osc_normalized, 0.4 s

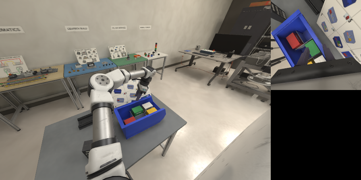R 719 -305 223, 8 40 -91, 93 -36 -7, 45. Base. Head -28 36. Camera 247 -41 685, 71 -38 -59, -47 -88 0

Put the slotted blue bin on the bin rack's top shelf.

[0.042, 0.112, 0.006, 0.105, -0.108, 0.397, 0.18, 0.000, 0.000, 0.000, 0.000, 0.000]
